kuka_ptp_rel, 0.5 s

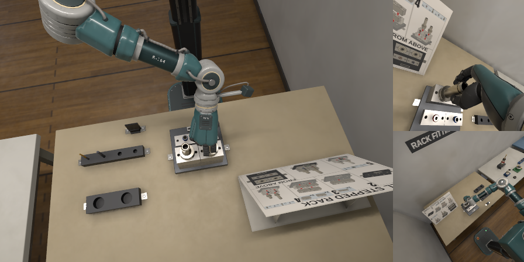R joints 91 16 -119 92 50 -66 107, 592 11 193, -1 1 -100, 97 -24 -1, 25, tips 16 24 125, 25 64 126, 7 64 124, -10 43 56, -22 42 51. Torso joints 895. Base. Camera 824 -29 869, -38 0 -93, 14 99 -5

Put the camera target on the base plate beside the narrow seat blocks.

PTP_REL {A1 1.81, A2 0.83, A3 1.12, A4 1.66, A5 1.55, A6 -1.29, A7 -1.00}
GRIP(30.8)
SET_thumb({thumb_x -1.1, thumb_y -0.4, thumb_z 0.1})
SET_index({index_x -1.2, index_y 3.6, index_z 0.0})
SET_middle({middle_x 0.0, middle_y 3.8, middle_z 0.5})
SET_ring({ring_x 0.2, ring_y -3.0, ring_z 8.5})
SET_little({little_x 0.2, little_y -1.9, little_z 4.7})
